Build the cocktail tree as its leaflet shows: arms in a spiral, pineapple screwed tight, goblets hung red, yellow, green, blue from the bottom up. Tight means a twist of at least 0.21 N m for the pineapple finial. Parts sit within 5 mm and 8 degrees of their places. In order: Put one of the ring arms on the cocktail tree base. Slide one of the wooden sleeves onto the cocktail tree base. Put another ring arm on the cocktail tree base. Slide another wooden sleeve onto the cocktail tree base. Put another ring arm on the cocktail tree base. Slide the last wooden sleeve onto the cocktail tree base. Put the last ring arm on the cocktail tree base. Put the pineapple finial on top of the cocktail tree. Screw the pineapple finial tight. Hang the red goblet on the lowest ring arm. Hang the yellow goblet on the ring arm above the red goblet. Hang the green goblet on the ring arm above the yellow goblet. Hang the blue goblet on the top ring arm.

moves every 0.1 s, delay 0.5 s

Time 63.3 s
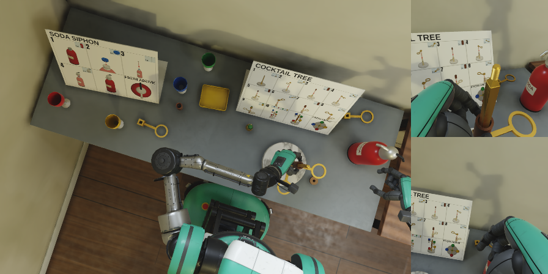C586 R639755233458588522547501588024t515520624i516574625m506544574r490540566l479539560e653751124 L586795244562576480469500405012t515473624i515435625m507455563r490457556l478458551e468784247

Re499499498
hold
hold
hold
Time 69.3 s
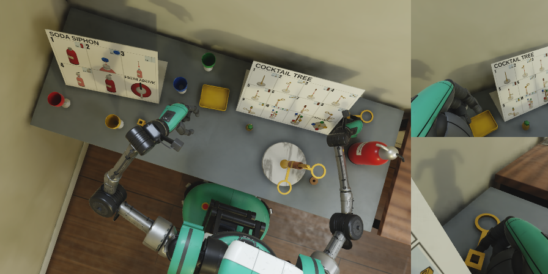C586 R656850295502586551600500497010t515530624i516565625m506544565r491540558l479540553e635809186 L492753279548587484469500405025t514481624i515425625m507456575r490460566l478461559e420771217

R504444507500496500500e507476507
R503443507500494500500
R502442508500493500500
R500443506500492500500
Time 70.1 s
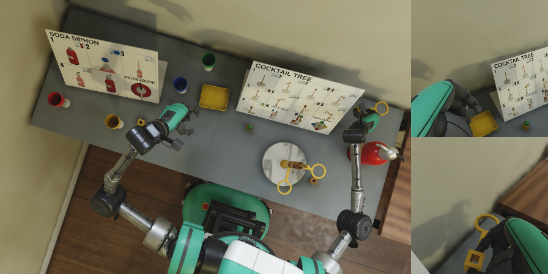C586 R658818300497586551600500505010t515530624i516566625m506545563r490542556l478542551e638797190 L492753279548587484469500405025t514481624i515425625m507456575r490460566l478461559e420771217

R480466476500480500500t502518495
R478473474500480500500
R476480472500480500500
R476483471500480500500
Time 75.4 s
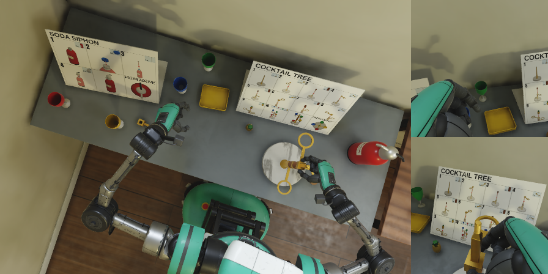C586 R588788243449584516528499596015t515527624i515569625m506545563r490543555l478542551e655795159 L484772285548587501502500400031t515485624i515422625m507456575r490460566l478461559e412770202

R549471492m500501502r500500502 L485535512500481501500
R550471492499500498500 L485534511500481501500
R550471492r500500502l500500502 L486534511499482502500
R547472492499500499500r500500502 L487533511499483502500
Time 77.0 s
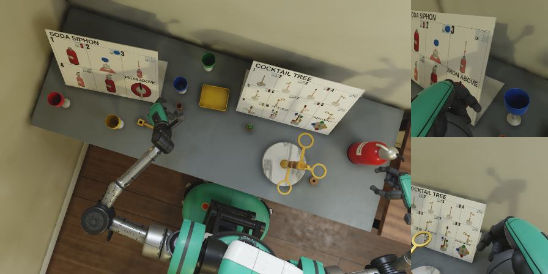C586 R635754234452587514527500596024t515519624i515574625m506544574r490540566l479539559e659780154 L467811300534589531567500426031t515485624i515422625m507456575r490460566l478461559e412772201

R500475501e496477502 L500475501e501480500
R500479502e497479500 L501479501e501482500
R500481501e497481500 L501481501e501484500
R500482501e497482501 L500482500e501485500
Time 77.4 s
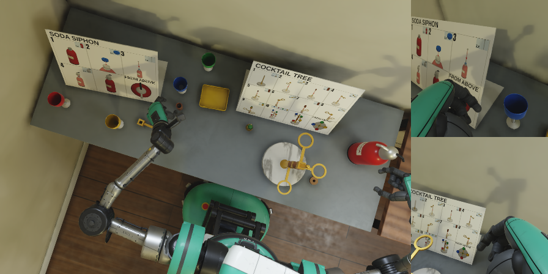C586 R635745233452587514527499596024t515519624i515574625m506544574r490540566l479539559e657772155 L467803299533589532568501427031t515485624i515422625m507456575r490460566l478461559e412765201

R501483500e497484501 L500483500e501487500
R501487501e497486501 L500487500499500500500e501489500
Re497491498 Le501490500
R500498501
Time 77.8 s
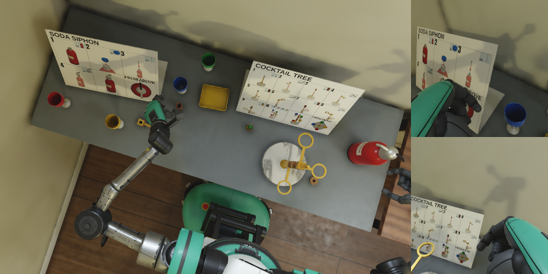C586 R635735233452587514528499596024t515519624i515574625m506544574r490540566l479539559e656763156 L467793300533589532568501427031t515485624i515422625m507456575r490460566l478461559e412757201

hold
R500501500499500500500
hold
hold
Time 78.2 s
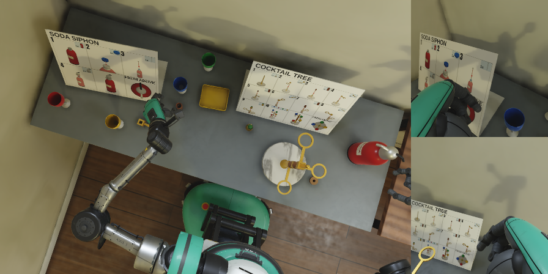C586 R635729234452587514528500596024t515519624i515574625m506544574r490540566l479539559e655757156 L467786300533589531568500427031t515485624i515422625m507456575r490460566l478461559e413752201

L500507499
L500519498
L500534497
L500546497
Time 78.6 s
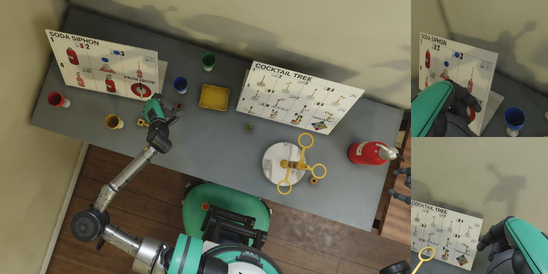C586 R635729234452587514528500596024t515519624i515574625m506544574r490540566l479539559e654757156 L467787300533589531568500427031t515485624i515422625m507456575r490460566l478461559e413752201

L500554496
L500556496
L501555497
L502554499
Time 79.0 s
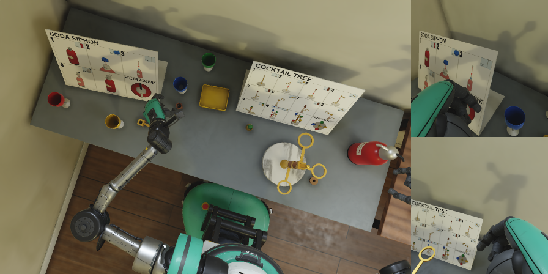C586 R635729234452587514528500596024t515519624i515574625m506544574r490540566l479539559e654757156 L467792299533589531568500427031t515485624i515422625m507456575r490460566l478461559e412752200

L504547502
L504536504
L503521504
hold
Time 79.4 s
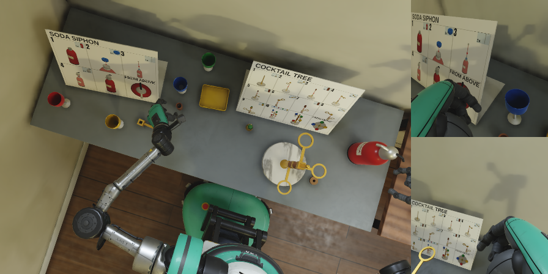C586 R635729234452587514528500596024t515519624i515574625m506544574r490540566l479539559e654757156 L467814298533589531568500426031t515485624i515422625m507456575r490460566l478461559e413757201

hold
L500499500
hold
L502504504
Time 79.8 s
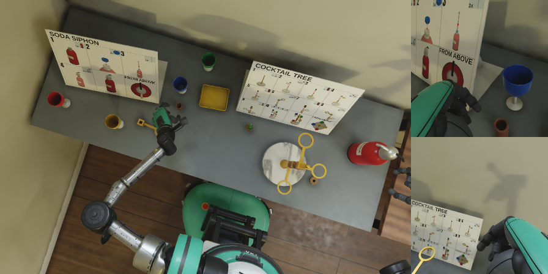C586 R635729234452587514528500596024t515519624i515574625m506544574r490540566l479539559e654757156 L468832299533589531568500426031t515485624i515422625m507456575r490460566l478461559e416766204

L505510508
L508517512
L509522513t500499500i500501500
L507521510t500495500i500505500
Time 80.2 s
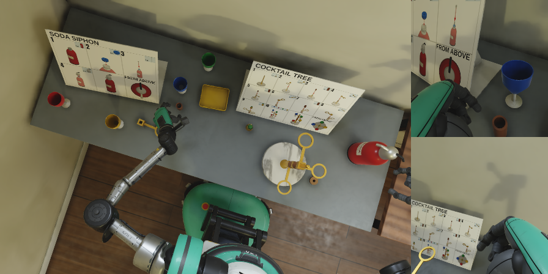C586 R635729234452587514528500596024t515519624i515574625m506544574r490540566l479539559e654757156 L468833299533589531568500427031t515485624i515422625m507456575r490460566l478461559e417766204

L505516506
L502509503i500504500
Li500502500
Lt500501500i500501500
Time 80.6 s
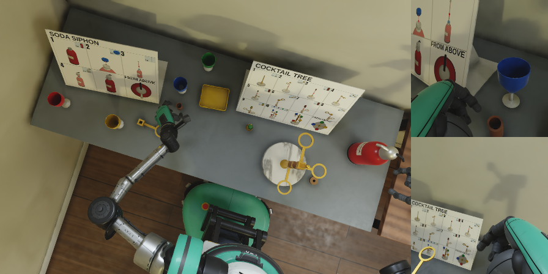C586 R635729234452587514528500596024t515519624i515574625m506544574r490540566l479539559e654757156 L471838303533589531568500426031t515485624i515422625m507456575r490460566l478461559e421773207

Lt500500501i500502500
Lt500495499i501506499m500500498r500500499l501500499
Lt500497500i500503500m499500500r500500501l501500500
Lt500493500i500507500
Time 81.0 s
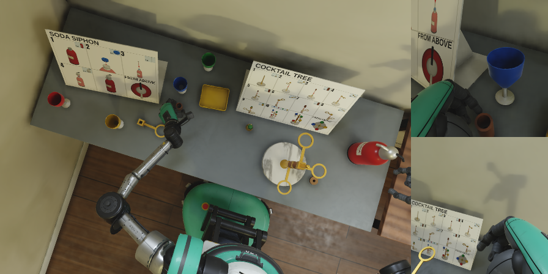C586 R635729234452587514528500596024t515519624i515574625m506544574r490540566l479539559e654757156 L472844306533589531568500426024t515480624i515427625m507456575r490460566l478461559e423777208

Lt500490501i500508501r500500501l500500501
Lt500497500i500503500r500500499
Lt500493498i501507498m500500498r500500497l500500498
Lt501490497i502511496m500500497
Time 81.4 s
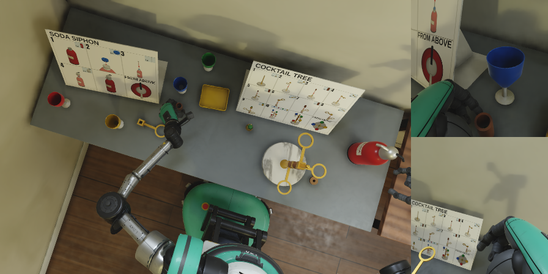C586 R635729234452587514528500596024t515519624i515574625m506544574r490540566l479539559e654757156 L472844306533589531568500427019t515477624i516431625m507456573r490460565l479461559e423777208

Li501510497r500500497l501500497
Lt501489497i501511497m500500497r500500497l501500497
Lt501488497i501510497m500500497
Lm500500497r500500497l500500498
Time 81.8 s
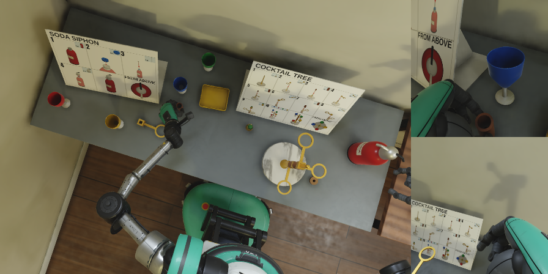C586 R635729234452587514528500596024t515519624i515574625m506544574r490540566l479539559e654757156 L472844306533589531568500427014t515474625i515434626m506456574r490460565l479461559e423777208

Lm500500497r500500497l500500498
hold
L500491500m500500497r500499497l500499498
L500478500
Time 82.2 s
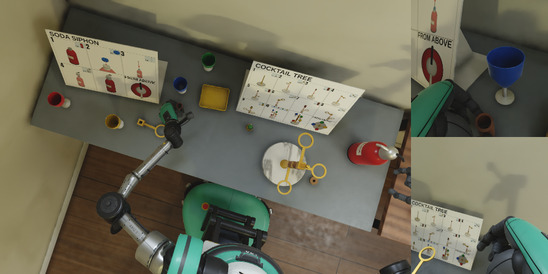C586 R635729234452587514528500596024t515519624i515574625m506544574r490540566l479539559e654757156 L472844306533589531568500427012t515473624i515435625m506456570r491460562l479461556e423777208

L507465496500502500500m500500497l500499498
L517458490500506500500m500500497r499499499
L528457484500509500500e492481500
L535459480500511500500
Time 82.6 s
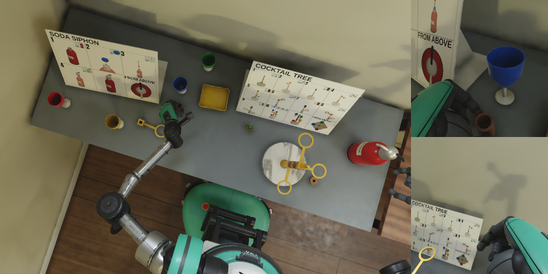C586 R635729234452587514528500596024t515519624i515574625m506544574r490540566l479539559e654757156 L472843306533589531568500427012t515473624i515435625m506456567r491460559l479461553e423776208

L539463478500512500500m500499499r500499499l500499499
L540464478500513500500
L541465477499513500500
L541465477499513500500
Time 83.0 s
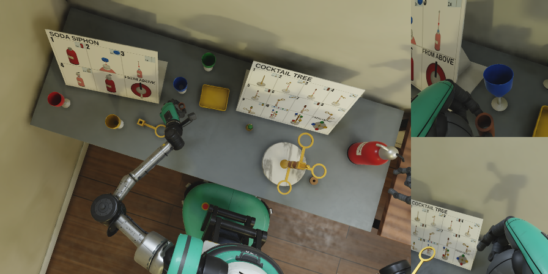C586 R635729234452587514528500596024t515519624i515574625m506544574r490540566l479539559e654757156 L479827302535589529563501422012t515473624i515435625m506456563r490459557l479460552e420770207

L541466477500513500500
L542466477500513499500
L542465477500513499500
L541465477500513500500e516503518
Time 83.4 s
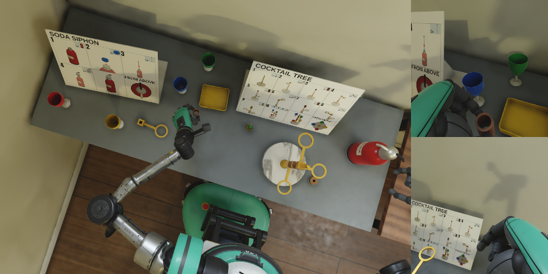C586 R635729234452587514528500596024t515519624i515574625m506544574r490540566l479539559e654757156 L495812292539589522548501412012t515473624i515435625m506455562r490458556l478459551e420767208

L541466477499513500500
L541466477499513500500
L542466477500513500500
L542465477500513500500
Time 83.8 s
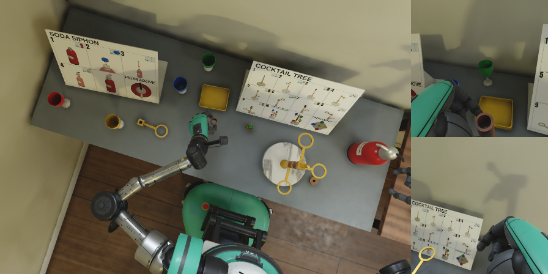C586 R635729234452587514528500596024t515519624i515574625m506544574r490540566l479539559e654757156 L512798282543589515532501405012t515473624i515435625m506455562r490458556l478459551e424769213

L541465477500513500500
L541466477500513499500
L541466477500513499500e538490524
L541466476500513500500e540486523
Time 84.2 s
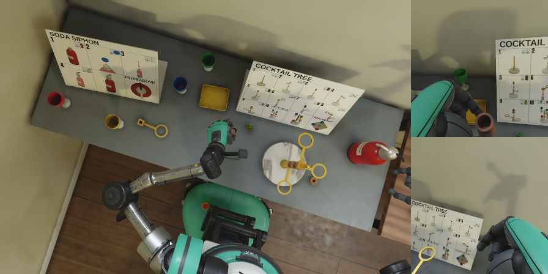C586 R635729234452587514528500596024t515519624i515574625m506544574r490540566l479539559e654757156 L529784273545589507514501401012t515473624i515435625m506455562r490458556l478459551e434770222

L542466476500512500500e543485521
L543467476499512500500e545484517
L544471476499512500500e545483514
L545475477500511499500
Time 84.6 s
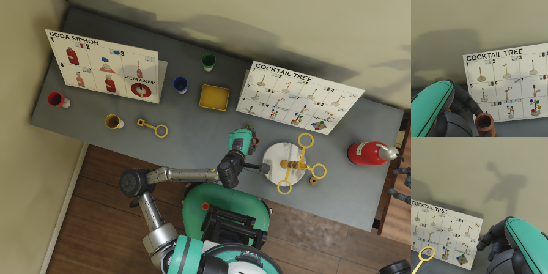C586 R635729234452587514528500596024t515519624i515574625m506544574r490540566l479539559e654757156 L546770263545589499496501400012t515473624i515435625m506455562r490458556l478459551e449769233

L541485480500508499500
L534493485500505499500
L521500491
L508500497
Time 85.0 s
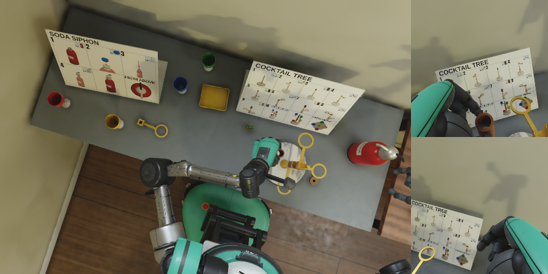C586 R635729234452587514528500596024t515519624i515574625m506544574r490540566l479539559e654757156 L564757253544589490478500402012t515473624i515435625m506455562r490458556l478459551e467762240

hold
L499500500
hold
L504501499
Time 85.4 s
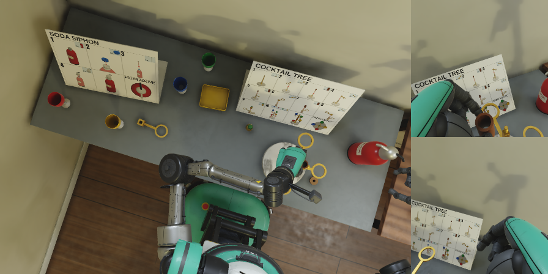C586 R636729234452587514528500596024t515519624i515574625m506544574r490540566l479539559e654757156 L578753246543589486470500405012t515473624i515435625m506455562r490458556l478459551e480759242

L509503498
L515506497501500500500
L518509496
L514512497
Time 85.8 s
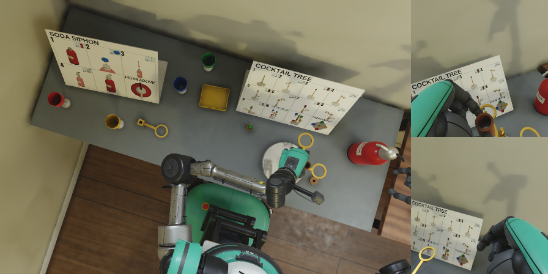C586 R635729234452587514528500596024t515519624i515574625m506544574r490540566l479539559e654757156 L578753246544589486471500404012t515473624i515435625m506455562r490458556l478459551e481759242

L506515499
L501523500
L499532500
L499538499
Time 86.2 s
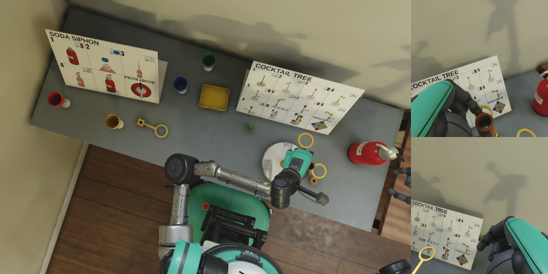C586 R635729234452587514528500596024t515519624i515574625m506544574r490540566l479539559e654757156 L584756245543589487470500404012t515473624i515435625m506455562r490458556l478459551e485759242

L499539500e487519495
L500530500e489513496
L500518500e493507498
L500508499
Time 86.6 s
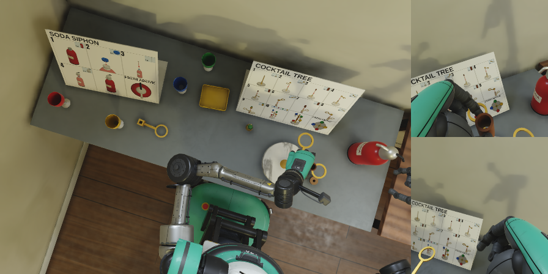C586 R635729234452587514528500596024t515519624i515574625m506544574r490540566l479539559e654757156 L586765245544589487470501404012t515473624i515435625m506455562r490458556l478459551e484764241

hold
hold
hold
Lt501493499i501507499r500499500
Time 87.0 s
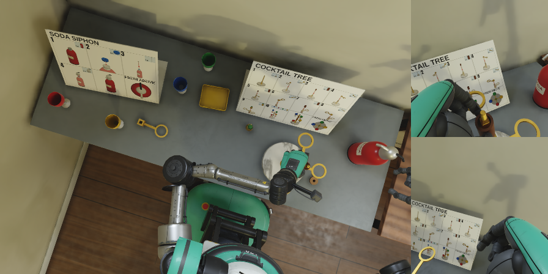C586 R635729234452587514528500596024t515519624i515574625m506544574r490540566l479539559e654757156 L586778245544589487470501405012t515473624i515435625m506455562r490458556l478459551e480770239

L500499500t500498500i500502500r500499500
Lt500501500i500499500r500501500
Lt500502500i500499500r500501500
Lt500502500i500498500
L499498500t500502500i500498500
L494489501t500506500i500493500m500501503r500501502l500501501
L487480503t500506500i500493500m500501507r500501506l500502505
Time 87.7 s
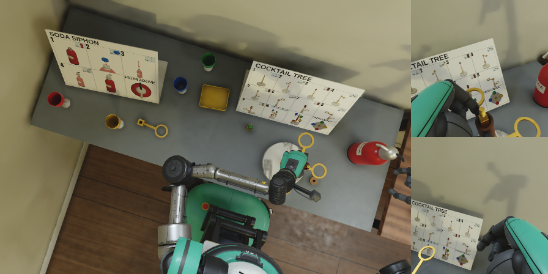C586 R635729234452587514528500596024t515519624i515574625m506544574r490540566l479539559e654757156 L586778244544589487470501404014t516473624i515434626m506455562r490457556l478459551e480770239

L475475507500497500500i500494500m500502507l500501504
L463478511500493501500t500503500m500501507l500501503
L453486513500489502500m500500505r500500502l500500502
L448496514500487503500t500502500i500498500m500499504r500500502e462496496
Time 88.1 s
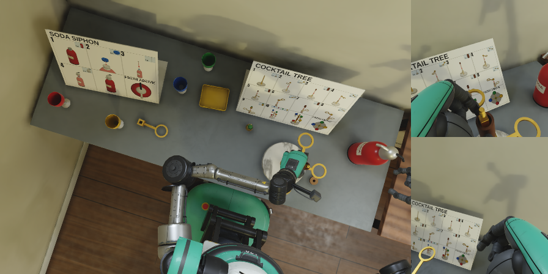C586 R635729234452587514528500596024t515519624i515574625m506544574r490540566l479539559e654757156 L585778244543589487470500404017t515475624i515432625m506455562r490458556l478459551e479770239

L446503514500485503500t500502500i500498500e459497493
L445505515500485503500i500498500r500500502l501500502
L446507515500485503500r500500502
L446508515500484504500
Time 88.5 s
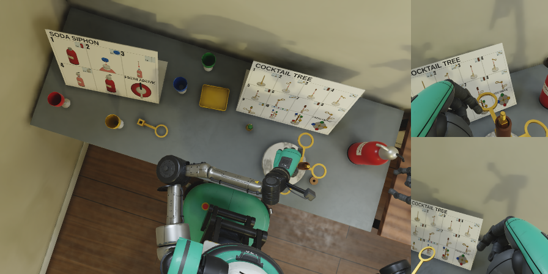C586 R635729234452587514528500596024t515519624i515574625m506544574r490540566l479539559e654757156 L574769248544589490477501403025t515481624i515425625m506457571r490459562l478460555e471767240

L447511515499484504500r500500502l500500502
L447513516499485503500
L448516517499485503500e461494476
L449518517499485503500e462492474
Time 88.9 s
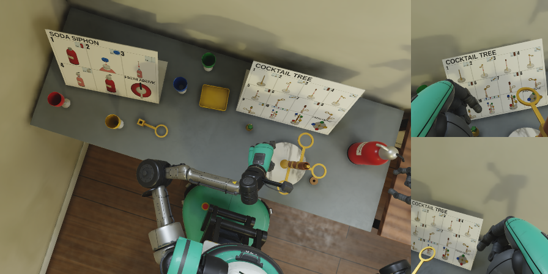C586 R635729234452587514528500596024t515519624i515574625m506544574r490540566l479539559e654757156 L551769254542591499497500400028t515483624i515423625m506456574r490460564l478460557e453766236

L451521517499485503500e466492473
L453523518499485503500e470491473
L454526519499485503500
L456528519499486503500
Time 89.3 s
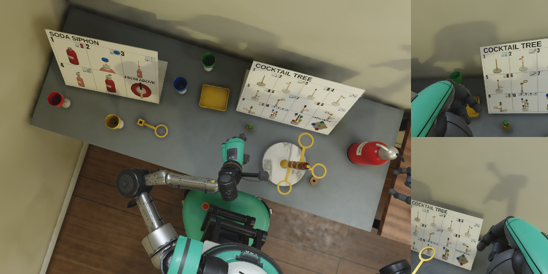C586 R635729234452587514528500596024t515519624i515574625m506544574r490540566l479539559e654757156 L530774261538592507519500402029t515483624i515423625m506456574r490460566l479461559e437766227

L458531519499486503500
L459533519499486503500
L459534518499487502500
L459534517499487502500
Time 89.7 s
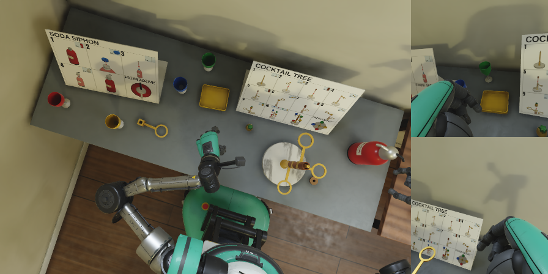C586 R635729234452587514528500596024t515519624i515574625m506544574r490540566l479539559e654757156 L509783268532594513540500408029t515483624i515423625m506456574r490460566l478460559e424762216

L458533515499487502500
L457532513498487502500
L455530511498486502500
L454528508498486502500
